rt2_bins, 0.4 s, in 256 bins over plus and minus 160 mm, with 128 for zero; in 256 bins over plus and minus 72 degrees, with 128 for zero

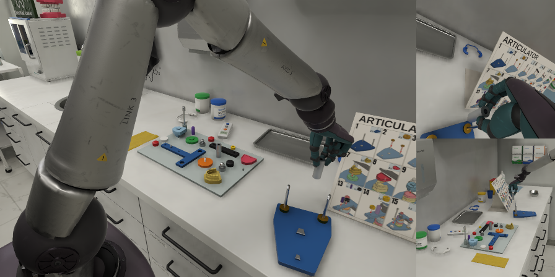R 598 -205 190, 0 0 -100, 92 -40 0, 13, tips 15 33 124, 23 62 125, 7 62 125, -10 42 56, -22 42 51. Base. Camera -3 -321 549, 68 56 -48, 63 -78 -1

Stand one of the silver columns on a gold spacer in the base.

0 124 113 125 128 128 128 255 128 128 128 128 128 128 128 128 128 128 128 128 128 128 128 128 128 128
